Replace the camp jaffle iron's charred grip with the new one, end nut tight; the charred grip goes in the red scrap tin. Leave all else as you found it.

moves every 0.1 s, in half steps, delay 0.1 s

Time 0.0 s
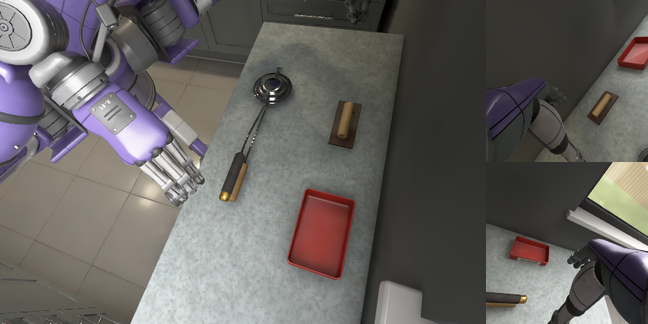C563 R461586299500600500573500432096t515488623i521606624m504606625r487607622e385568277 L534597389500600500427500568096t515512623i521394624m504394625r487393622e496598457

hold
B500497506
B498490521
B497482539
B497476552
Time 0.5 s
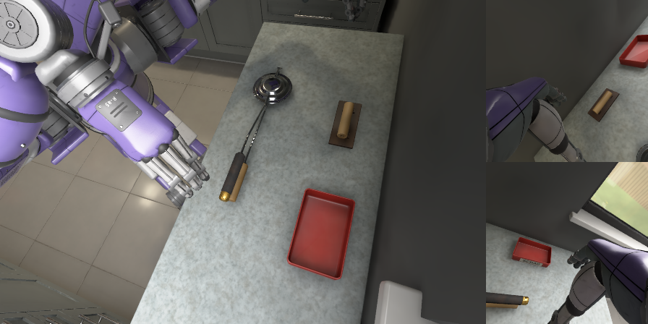C563 R463586301500600500576500435096t515488623i521606624m504606625r487607622e387568276 L533598393500600500424500565096t515512623i521394624m504394625r487393622e493598459

B497474555
B497478546
B498487529
hold
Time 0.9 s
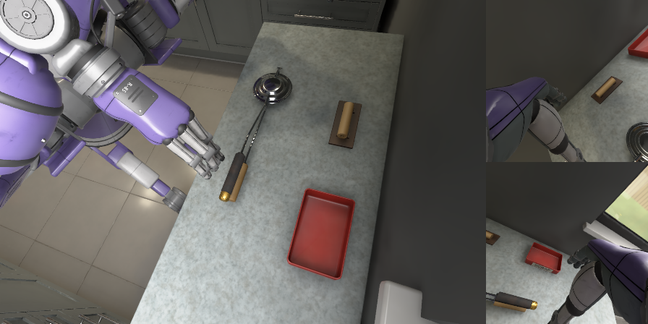C563 R467586306500600500585500447096t515488623i521606624m504606625r487607622e397568271 L522597407500600500415500553096t515512623i521394624m504394625r487393622e474598468

hold
hold
hold
hold
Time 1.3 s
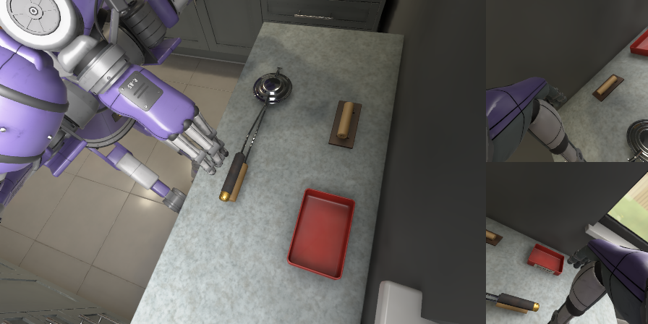C563 R468586307500600500585500447096t515488623i521606624m504606625r487607622e398568271 L523597409500600500415500553096t515512623i521394624m504394625r487393622e472598469

hold
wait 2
Ri501500500r500495501
Rm501500500r500472499
Ri502500500m502500500r501440477
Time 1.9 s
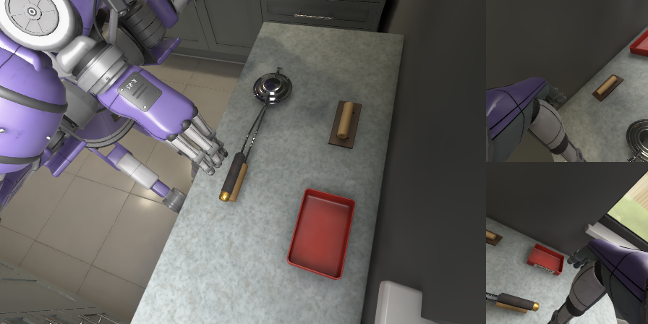C563 R468586307500600500585500447096t515488623i522605624m504606625r487604622e398568271 L523597409500600500415500553096t515512623i521394624m504394625r487393622e472598469

Rr502441452
Rr505466451
Rr502491467
Rr500499487
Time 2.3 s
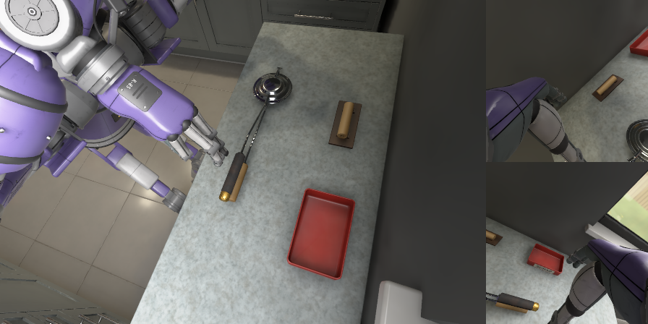C563 R468586307500600500585500447096t515488623i523606624m506606625r490541575e398568271 L523597409500600500415500553096t515512623i521394624m504394625r487393622e472598469

Rr500500494
R500502498502502502500t500504501i501493501m500496500 L498502494t500496501i500504501m500504500r500505500
R500510494508506504500t500510501i501487501m500490500r500500499 L490504482t500490501i500510501m500510500r500510500
R500518490516512508500t500511501i500486501m500488500 L484506466500498500500t500489501i500512501m500512500r500512500
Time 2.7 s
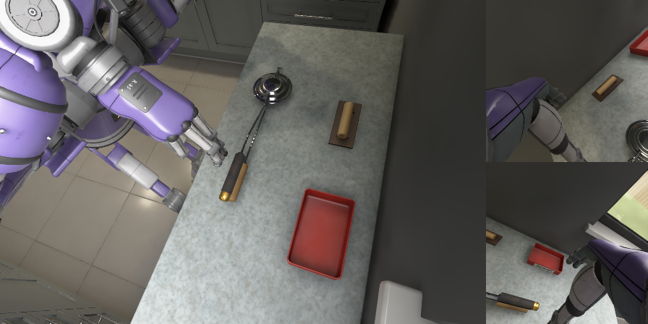C563 R468586307499600501584501446096t515490624i524601625m506604625r490541566e398568271 L522598408500600500415500553096t515510624i521397625m504396625r488396622e472598469

R500524484522518510500t500512500i500488500m500488500 L477508452500496500500t500487500i500512500m500512500r500512500
R500526482526520512500t500512500i500489500m500488500 L473510446500496500500t500488500i500511500m500512500r500512500
R500528482528520512500t500513500i500489500m500488500 L469512442500496500500t500488500i500511500m500512500r500512500
R500528484528520512500t500514500i500489500m501488500 L469512440500496500500t500494500i500510500m500511500r500511500
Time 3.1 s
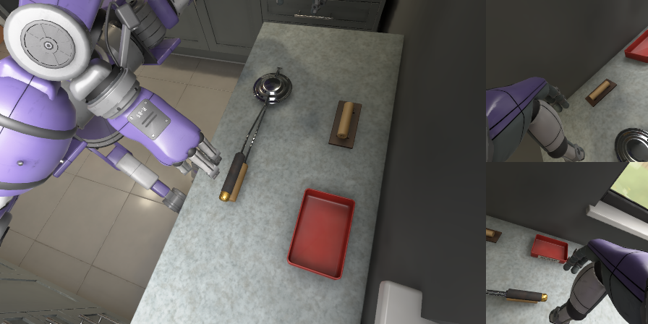C563 R467591305493598519576518438066t515505624i524585626m506588625r490540566e398572269 L517599398500600500414500550067t515494624i521413626m504412625r488412622e475597466

R498530482526522512500t500512500i500490500m501488500 L469512438t500495500i500505500m500505500r500505500
R498530482526522512500t500509500i500495500m500493500 L469512440500496500500t500496500i500503500m500504500r500503500
R498530482528520514500t500502500i500496500m500495500 L469512438t500499500m500501500e522484468
R500530482528520514500t500502500m500497500 L469512438500496502500t500492499i500506499m500503499e522482466
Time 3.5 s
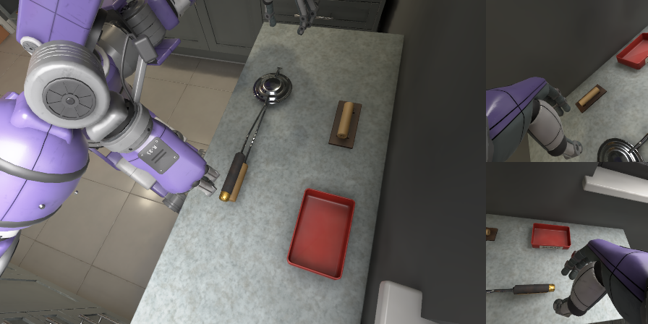C563 R467598302489591540563537432041t515519624i524574626m506576625r490540566e398577265 L510602385501600500412500548053t515488624i521420626m504420625r488419622e479595460

R498530484526520512500t500503499i500496499m500497499r500500499 L469512440t500498500i500501500m500501500
R498530484526520512500t499500500i500500499m500499500r500500499 L469512440500496500500
R498530482526520512500t500503500i500499500m500498500 L469512440500496500500
R498532482526522512500t500500501i500502501m500500501r500500501e486522486 L469512440498496500500
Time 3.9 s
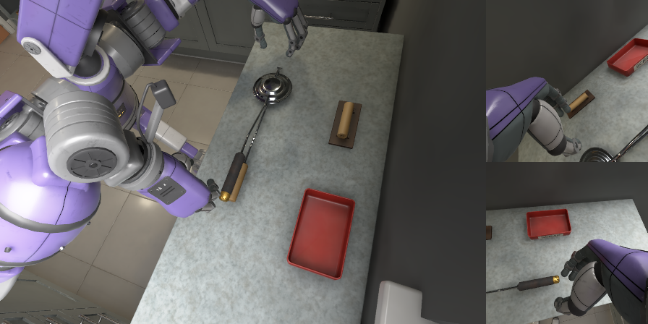C563 R467604299488580559549556433037t515520624i524572625m506573625r490540565e397583262 L504604372500600501411500545049t515485624i521422625m504421625r488420622e484591451

R498532484528522512500r500500501 L469512438498496500500
R498530484528520512500i500501500 L469512440500496500500
R496532484526520512500 L469512440
R496530484526520512500 L471512440500496500500e513480440
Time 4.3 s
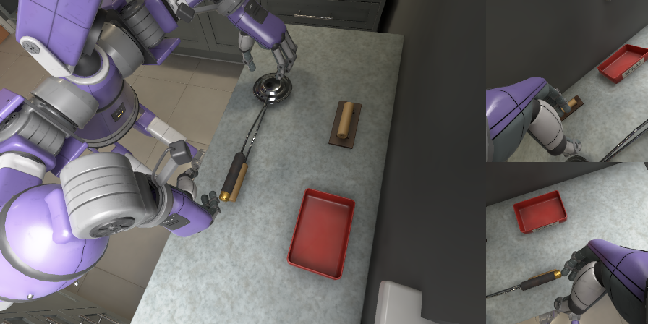C563 R466610296492565575533573440037t515521625i524573626m506573626r490540566e394589259 L497607359500600500410500543049t515485624i521421626m504421625r488420622e489588439

R496530484528520512500 L471512440
R496532484526520514500 L469510440498496500500
R496532484526522514500 L469512440500496500500
R496532486528522512500 L469512438500496500500
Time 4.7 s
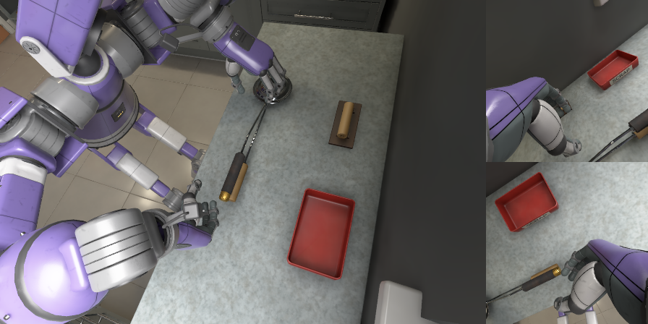C563 R466616293500549587517586452037t515521625i524573625m506573626r490540566e391595257 L491610346500600500408500540049t515485624i521421626m504421625r488420622e492585426

R496532486528520512500 L469512438
R496532486526520512500 L469512440500496500500e495484432
R496532486526520512500 L469512440500496500500e489474438
R496530486526520512500 L469510440498496500500e483468444
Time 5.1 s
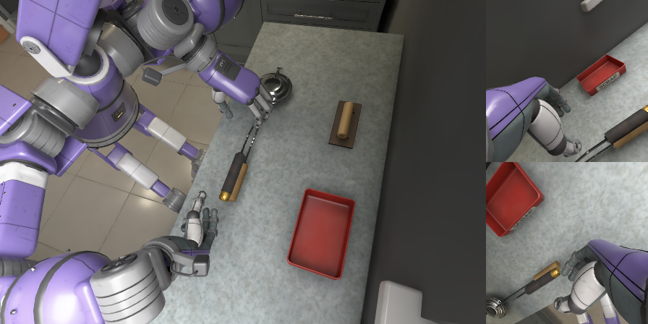C563 R465622290510530595503595469037t515521625i524573625m506573626r490540566e387602255 L484612333500600501407500537049t515485624i521421626m504421625r488420622e492582411

R496532488528522514500 L469512440e483478440
R496532490526520512500 L471516444500496500500e485490438
R496532492526520512500 L471524446500496500500
R498534496526520512500 L475536452
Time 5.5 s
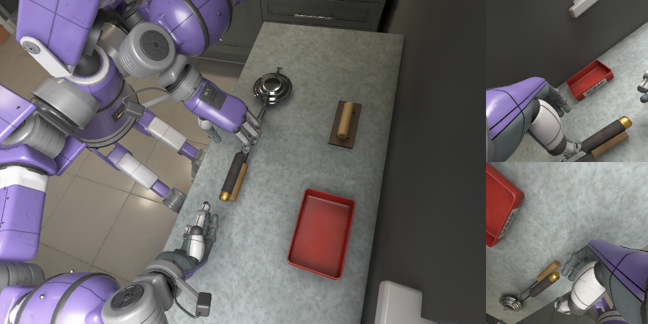C563 R465628288523513596491599489037t515521625i524573625m506573626r490540566e382608254 L478615320500600500406500535049t515485624i521421626m504421625r488420622e489577398

R500540502522518510500 L484544466
R502548510516512508500 L492546482
R506552520508506504500 L496540492
R508544522e500514502 L498530498
